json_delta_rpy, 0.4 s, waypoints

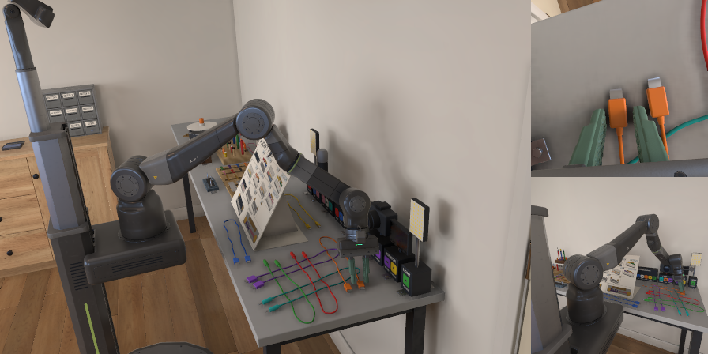R 615 -420 821, -7 -26 -96, -96 27 0, 26. Base. Camera 25 -1458 1619, 28 89 -37, 94 -33 -7

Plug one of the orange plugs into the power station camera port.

{"arm": {"position": {"x": 0.0, "y": 0.0, "z": -2.0}, "rotation": {"roll": 0.0, "pitch": -0.1, "yaw": 0.0}, "grip": 0.00}}
